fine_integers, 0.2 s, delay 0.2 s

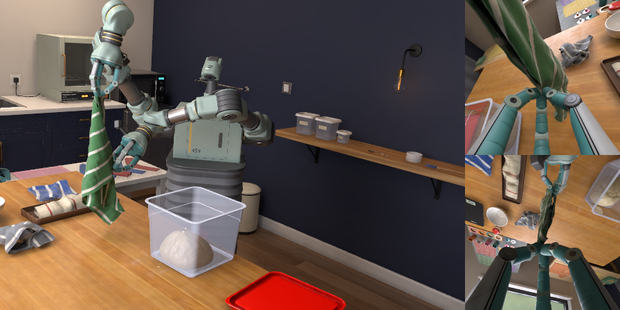R 518 -324 1365, 18 -18 -97, 80 59 4, 0, tips 0 -9 146, 4 1 143, -6 6 145. L 473 -278 1122, 77 -37 -51, -44 -90 -1, 0, tips 0 8 148, 7 -7 149, -5 -5 147. Base. Camera 1942 76 1579, -97 1 -25, -1 100 9
51815,-32354,136463,13101,25821,-1124,0,0,-880,14555,395,115,14299,-557,632,14467,47294,-27804,112202,24912,-5820,14178,0,0,773,14833,653,-679,14873,-490,-480,14743,0,0,0

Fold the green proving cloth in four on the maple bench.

51800,-32370,136469,13099,25815,-1127,0,0,20,14056,-372,-156,13887,332,-198,13848,46433,-26276,112903,25506,-6187,13214,559,0,-844,13970,-1074,661,13599,993,549,13642,0,1,0
